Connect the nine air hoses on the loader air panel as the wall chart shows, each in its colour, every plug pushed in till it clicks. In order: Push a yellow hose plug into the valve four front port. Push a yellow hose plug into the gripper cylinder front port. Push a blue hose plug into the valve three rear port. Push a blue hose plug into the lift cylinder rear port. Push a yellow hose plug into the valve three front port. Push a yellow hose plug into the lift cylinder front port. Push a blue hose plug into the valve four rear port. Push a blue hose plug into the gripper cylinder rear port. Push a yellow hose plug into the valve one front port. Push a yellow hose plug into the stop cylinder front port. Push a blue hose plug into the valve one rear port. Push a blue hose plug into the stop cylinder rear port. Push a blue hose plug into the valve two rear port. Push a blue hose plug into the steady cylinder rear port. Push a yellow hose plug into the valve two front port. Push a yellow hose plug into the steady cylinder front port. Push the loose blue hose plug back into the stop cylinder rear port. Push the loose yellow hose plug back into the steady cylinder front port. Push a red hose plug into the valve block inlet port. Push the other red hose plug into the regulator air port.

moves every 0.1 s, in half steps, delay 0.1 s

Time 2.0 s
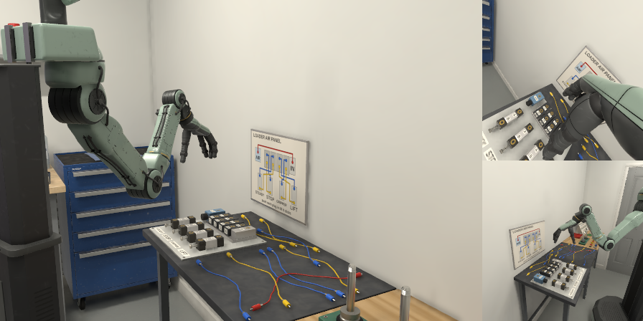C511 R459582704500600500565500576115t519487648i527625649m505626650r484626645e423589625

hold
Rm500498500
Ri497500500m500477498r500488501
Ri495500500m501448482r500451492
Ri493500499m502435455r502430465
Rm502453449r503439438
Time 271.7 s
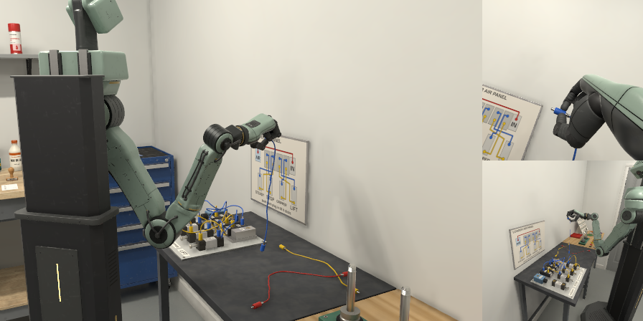C511 R528557640548558565560424524001t524541629i524567631m508554576r487552567e441621601

hold
hold
hold
hold
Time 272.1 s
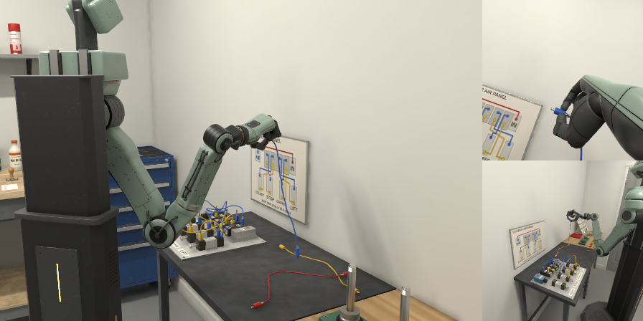C511 R528557640548558565560424524001t524541629i524567631m508554576r487552567e441621601

hold
hold
hold
hold
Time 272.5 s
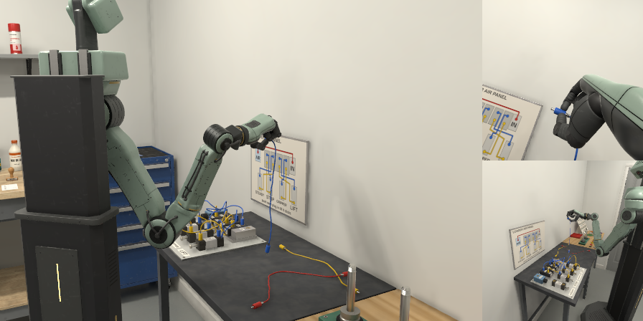C511 R528557640548558565560424524001t524541629i524567631m508554576r487552567e441621601

hold
hold
hold
hold
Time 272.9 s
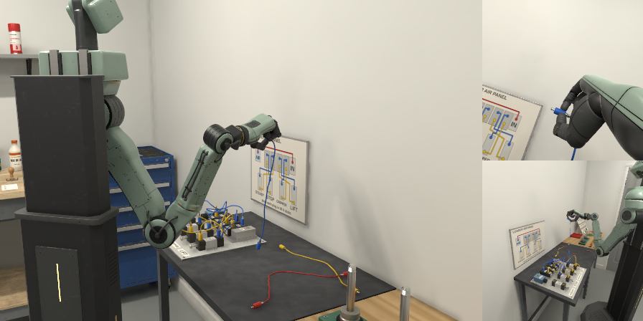C511 R528557640548558565560424524001t524541629i524567631m508554576r487552567e441621601

hold
R509500500
R519500502
R527500509
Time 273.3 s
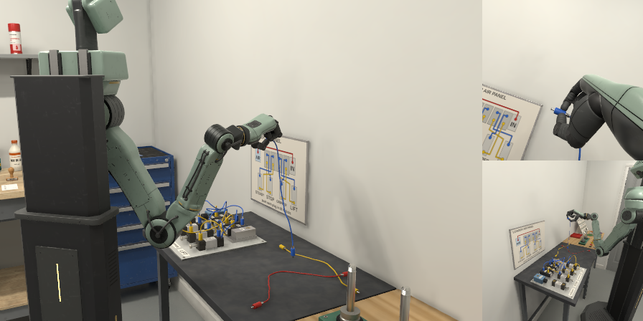C511 R530557640548558565560424524001t524541629i524567631m508554576r487552567e442620601

R529500521499500498500
R523500540
R514500558i502492496
R502500580t501507497
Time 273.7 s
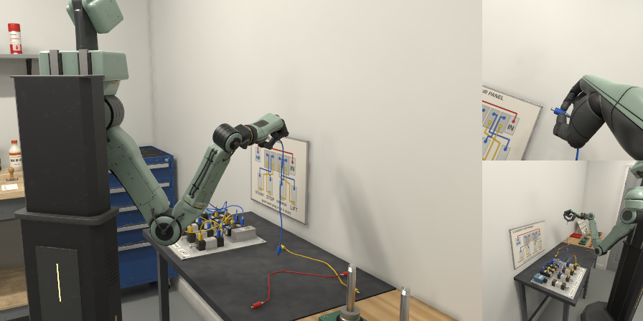C511 R536557649548558565560423524001t524541629i525567631m508554576r487552567e445619605

R493500596t501509496i502491495
R486500608t501510495i501490494
R487500615t501512494i501489493
R496502616500500500500t502513494i502488493
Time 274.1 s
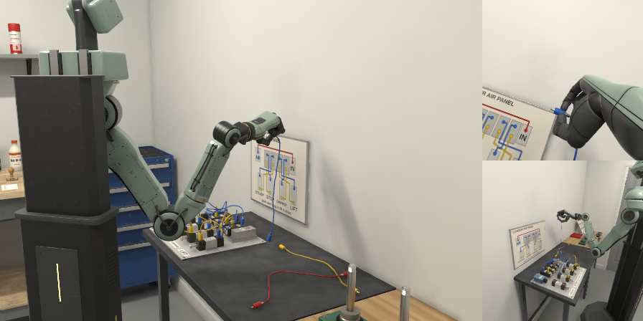C511 R534557672548558565560423524000t524541629i525567631m508554576r487552567e444620617

R505502616t502515493i503487492
R513502614i503486492
R514502612
R502502614i501485491
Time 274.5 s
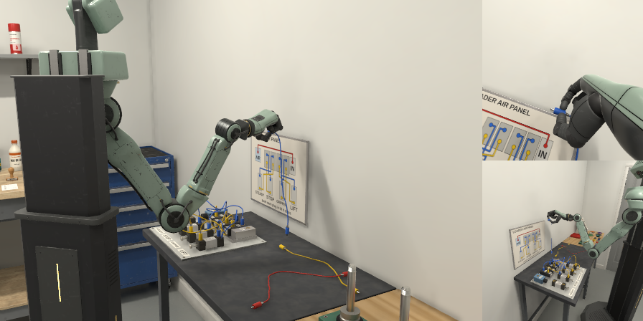C511 R536558698548559565560424525000t524541629i525567631m508554576r487552567e445617630

R486502617
R463504626
R445504634
R430504636
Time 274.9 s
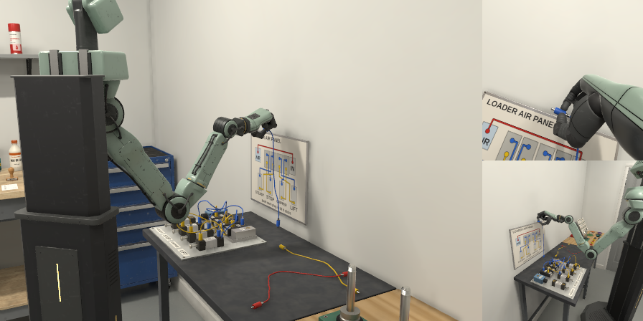C511 R529559726548559565560424524000t524541629i525567631m508554576r487552567e441615644

R426504632
R435502619
R449502602
R458502589
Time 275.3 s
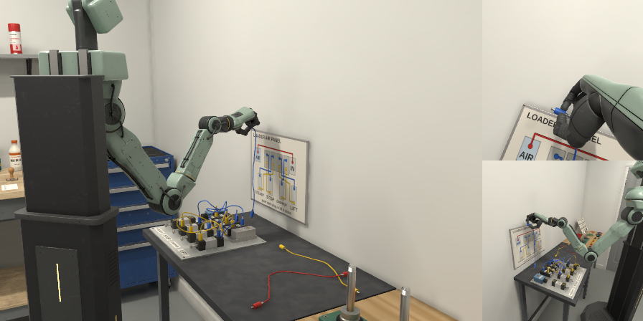C511 R515560753549559565560424524000t524541629i525567631m508554576r487552567e434611658

R463502577
R468502566
R473500557t502513494i503488493
R478500545t501512494i502489493
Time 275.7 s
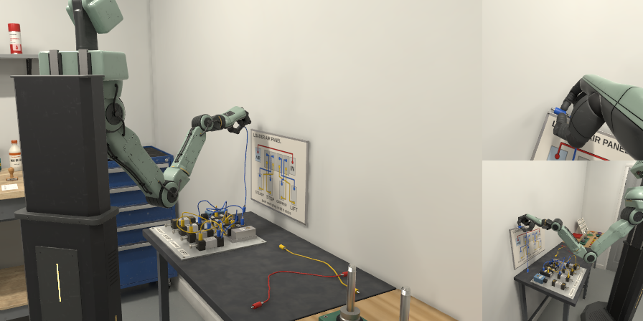C511 R507560769548559565560424524000t524541629i525567631m508554576r487552567e430608666

R483500533t501507497i501493496
R489502522
R493500513
R496500506
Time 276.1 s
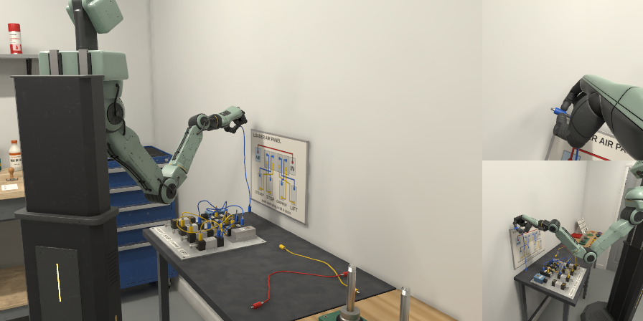C511 R505560775548558565560424524001t524541629i525567631m508554576r487552567e429606669

hold
hold
hold
hold
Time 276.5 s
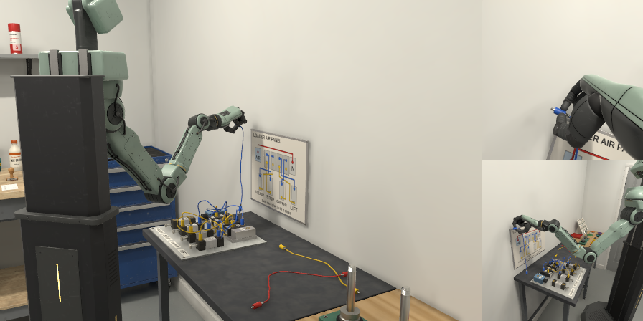C511 R504560775548558565560423524001t524541629i525567631m508554576r487552567e429606669

hold
hold
hold
hold
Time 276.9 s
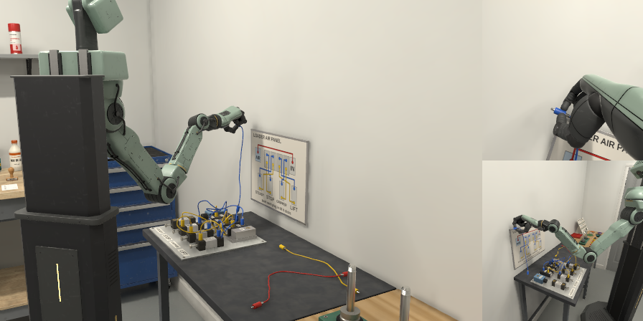C511 R505560775548558565560423524001t524541629i525567631m508554576r487552567e429606669

hold
hold
hold
hold
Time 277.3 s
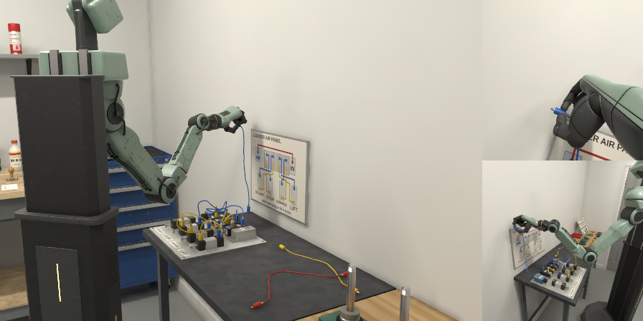C511 R505560775548558565560423524001t524541629i525567631m508554576r487552567e429606669

hold
hold
R501500502
R500500504
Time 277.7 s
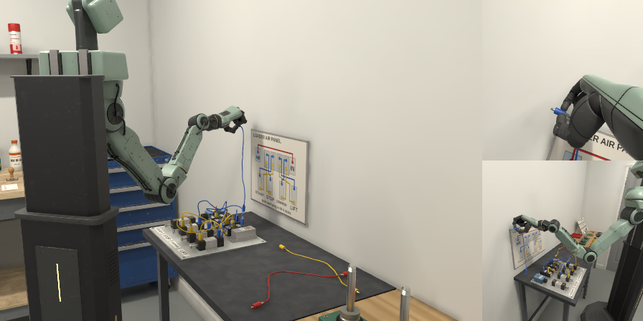C511 R505560775548558565560423524001t524541629i525567631m508554576r487552567e429606669

R494498505
R488498506
R487498505
R490500503
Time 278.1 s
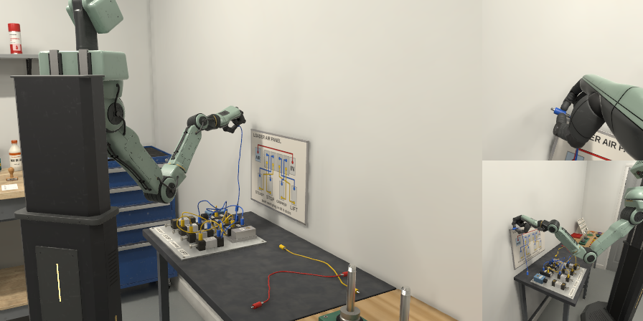C511 R503560776548558565560423524001t524541629i525567631m508554576r487552567e428606670

hold
R506500499
R514500497
R521498496
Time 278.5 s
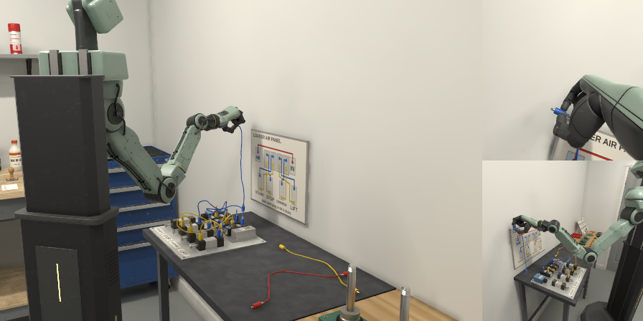C511 R504560776548558565560423524001t524541629i525567631m508554576r487552567e429606670

R519498497
R515500499
R509502500
R504504495
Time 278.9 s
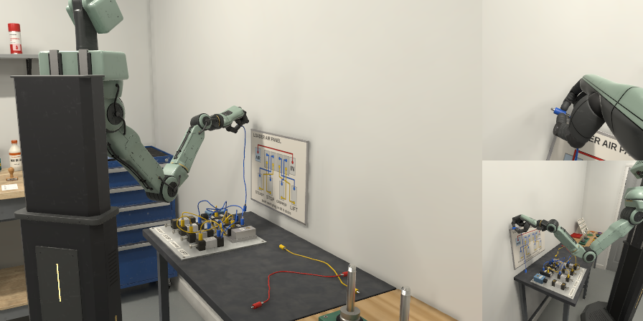C511 R507560776548558565560424524001t524541629i525567631m508554576r487552567e430605670

R505508488
R510514479
R514518470
R518520461
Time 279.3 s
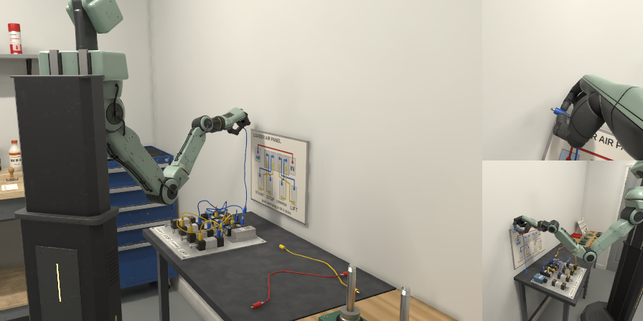C511 R509563772548558565560423524001t524541629i525567631m508554576r487552567e431608666

R525524452500498500500
R532528439
R541534423
R549540407
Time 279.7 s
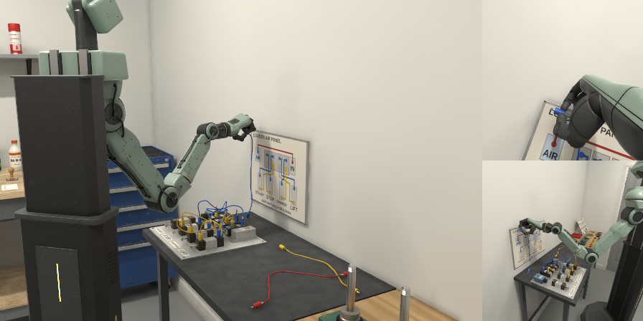C511 R516570758548558566559423525001t524541629i525567631m508554576r487552567e432614656

R555544396
R557546388497500499500
R556552386492506497500
R555560387482512496500t501509496i502492496
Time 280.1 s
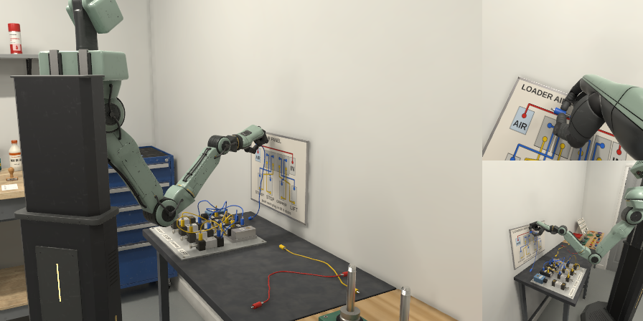C511 R529580733550559563559423526001t524541629i525567631m508554576r487552567e432620641

R552572390470520493500t501510495i502490495
R548580392458526492500t501512495i502489494
R538588402448528495500t501513494i502487493
R525592413444528495500t502514493i503486492
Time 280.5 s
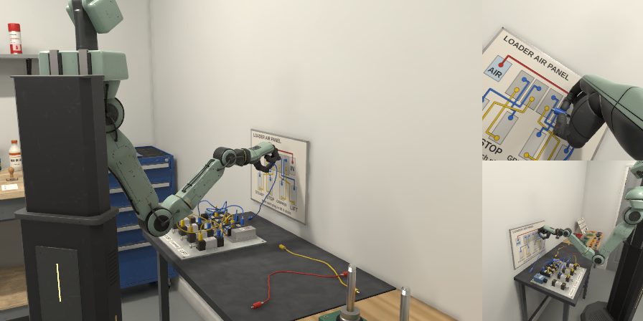C511 R540598708561571534561430538000t523541629i525567631m508554576r487552567e428624632

R505590430442522496500t502515492i503486491
R479582455440516497500
R445560485443508493500
R414538512445500490500
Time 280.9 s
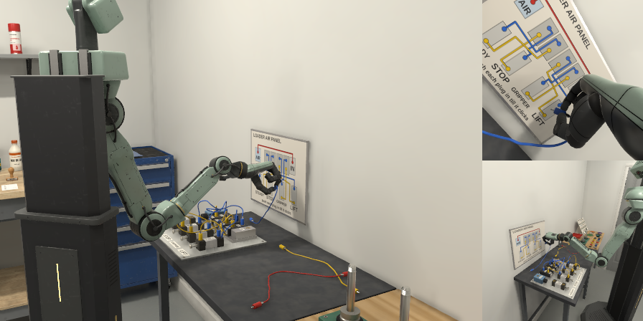C511 R536616695566575495563448557000t524541629i525567631m508554576r487552567e421627630

R393522537449494488500
R384516555450490485500
R390520565448488486500
R400528573446488487500
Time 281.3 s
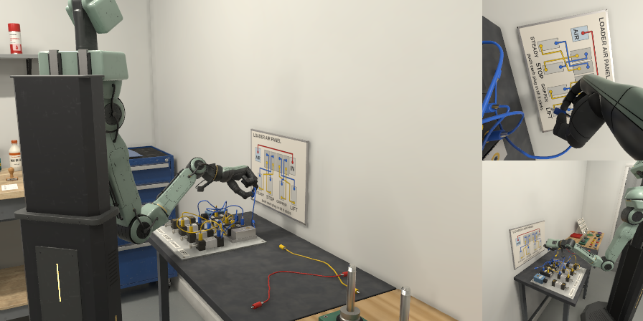C511 R512620705575560473554468578000t524541629i525567631m508554576r487552567e410629631

R416538574446490487500
R433544570452492489500
R453548553464494491500
R469552532478496496500
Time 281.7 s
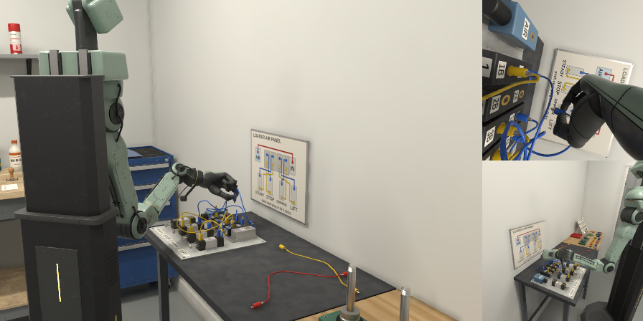C511 R498629718582540459547494588000t524541629i525567631m508554576r487552567e407628637

R485552514490498498500t501511495i502489494
R497548504t499510495
R500536500t500509496i501491495
R500522500t500508497i500492496
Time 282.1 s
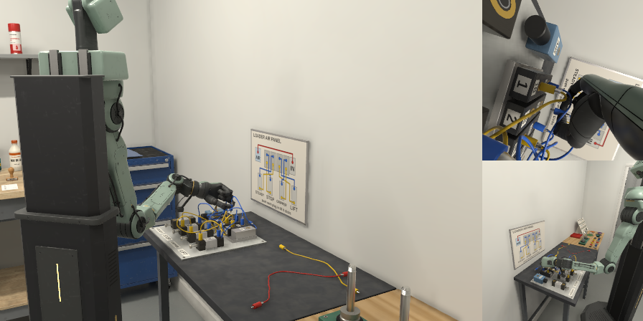C511 R496639720583537458546498589000t523541629i527567631m508554576r487552567e406628637

hold
R500502500
hold
hold
R500506500505506502500
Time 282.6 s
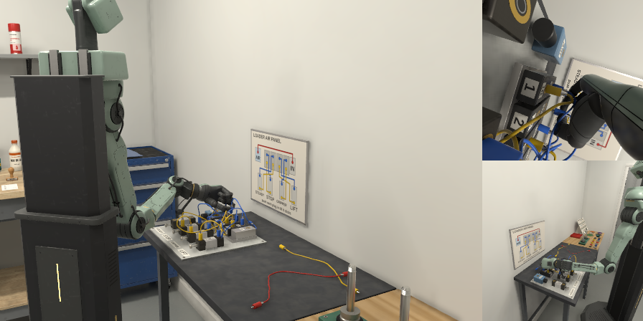C511 R496641720583538458546497589001t522541629i526567631m508554576r487552567e406628637

R502512499511510503500
R502516499511508503500
R500520500507506501500
R498516501503504501500
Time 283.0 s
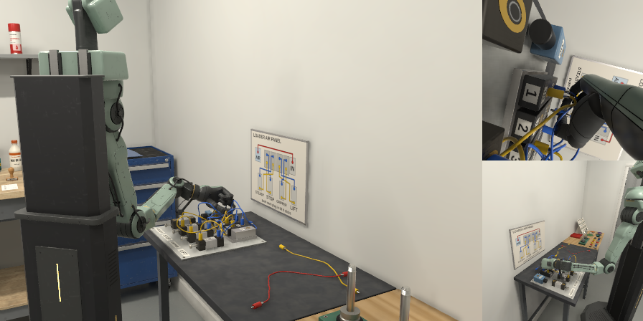C511 R496644720579542456551493586000t522541629i526567631m508554575r487552567e406628638

R497510504
R498510501t501509496i501490495
Rt501511495i501489494
Rt502512494i502487493
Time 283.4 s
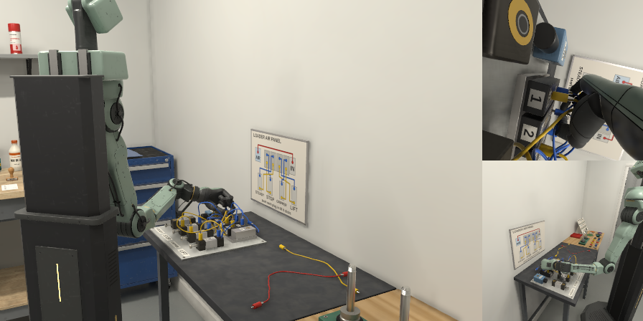C511 R496645720579543456552492585000t522541629i525567632m508554575r487552567e406628638

Rt502514493i502486492
Rt503517491i503482489
R498512496t504521489i500479486
R498518496
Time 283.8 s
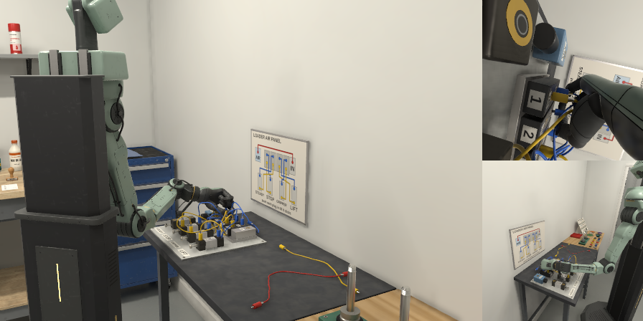C511 R496645720579543456552492585000t520542629i527567632m508554575r487552567e406628638

R501522497t505521488i504478485
R502528499
R502528499
R501524497
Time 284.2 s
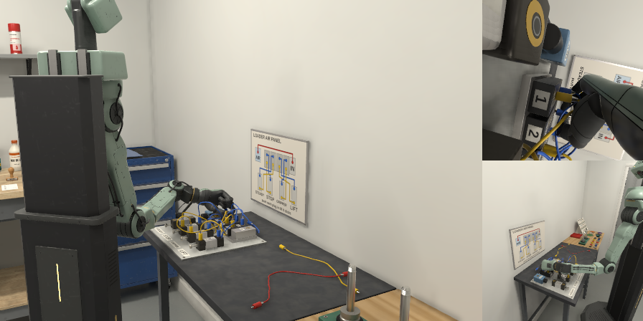C511 R496647720579543456552491585000t518542628i525567632m508554575r487552567e406628638

R501514497
R501502497
hold
hold
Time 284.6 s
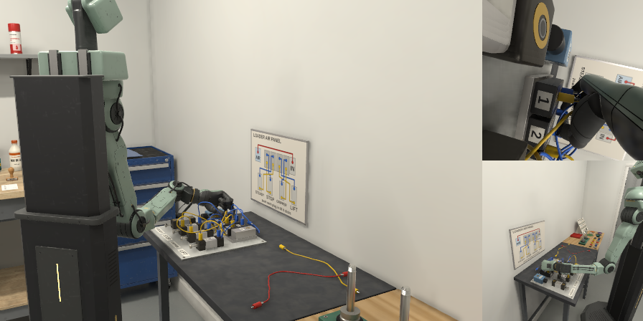C511 R496647720578544456552491585000t520542628i525567632m508554575r487552567e406628638

R500500500500500500500
hold
hold
hold
